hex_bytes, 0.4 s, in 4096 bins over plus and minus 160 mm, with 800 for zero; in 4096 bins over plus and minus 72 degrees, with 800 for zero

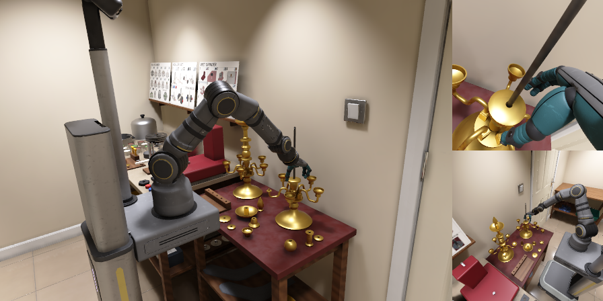R 256 493 1136, -8 95 30, 95 -2 32, 67, tips 12 -1 104, 20 79 106, 5 79 105. Base. Camera 704, -2 31 95, 100 6 0

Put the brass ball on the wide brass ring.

4885BE75A7DC7FE8A8292800800800800800800800800800800800800
